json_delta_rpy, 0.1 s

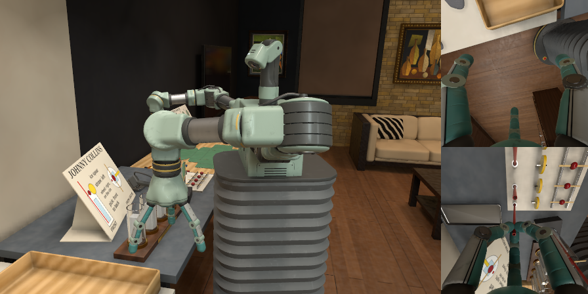R 459 -563 201, 0 0 -100, -70 71 0, 2, tips 0 -9 146, 7 4 146, -8 4 146. L 320 438 272, 0 0 -100, 0 -100 0, 142, tips 0 82 147, 71 -41 147, -71 -41 147. Base. Camera 251 1141 670, -6 -96 -26, -100 6 1

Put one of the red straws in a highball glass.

{"right": {"position": {"x": 0.0, "y": 0.1, "z": 5.0}, "grip": 0.00}}
